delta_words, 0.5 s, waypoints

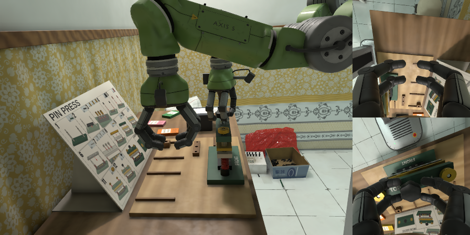R 115 256 743, 0 100 0, -43 0 -90, 36, tips 18 -26 131, 18 26 130, -18 26 131, -18 -25 131. L -31 224 505, 0 100 -1, -100 0 6, 20, tips 18 18 131, 18 -18 130, -18 -18 130, -18 18 130. Base. Camera 420, -3 31 95, 100 9 0

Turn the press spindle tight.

R right 0 ccw 67t500500500i500500500m500500500r500500500 L right 0t500500500i500501500m500500500r500501500 B500500500
